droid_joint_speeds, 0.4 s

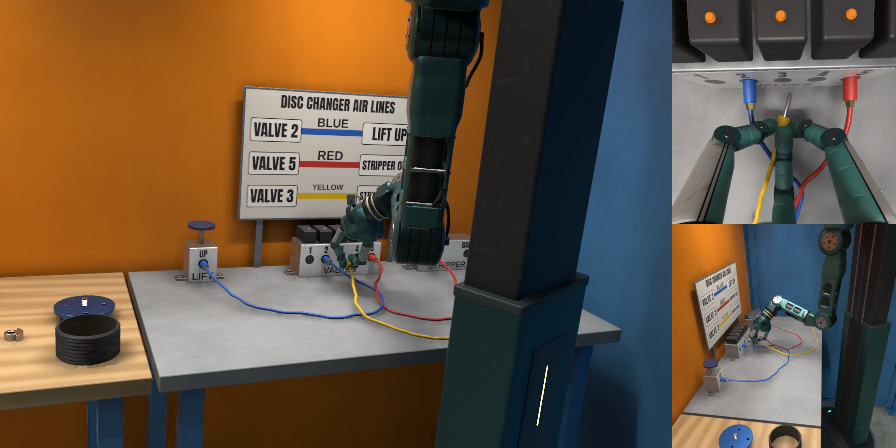R joints 50 -2 108 48 -81 94, 394 -216 901, 33 -17 -93, -81 -55 -18, 10, tips 0 -18 153, 9 5 151, 10 -6 134. Torso joints 773. Base. Camera -529 927 1356, 63 -74 -24, -74 -66 8

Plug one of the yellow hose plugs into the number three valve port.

[0.05, 0.09, -0.10, 0.11, -0.23, -0.19, 1.00, 0.000, 0.000, 0.000, 0.000, 0.000, 0.000, 0.000, 0.000, 0.000, 0.000, 0.000, 0.000, 0.000]
